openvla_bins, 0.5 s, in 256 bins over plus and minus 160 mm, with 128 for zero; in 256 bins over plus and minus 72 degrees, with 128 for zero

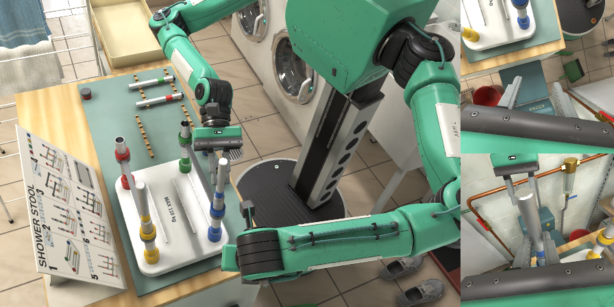R -22 60 921, 8 98 -18, -99 5 -15, 18. L 33 235 852, -7 33 94, 100 7 5, 50. Base. Camera 1906, 8 -62 -78

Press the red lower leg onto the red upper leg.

128 128 128 128 128 129 80 128 128 128 128 128 128 117 128 128 128
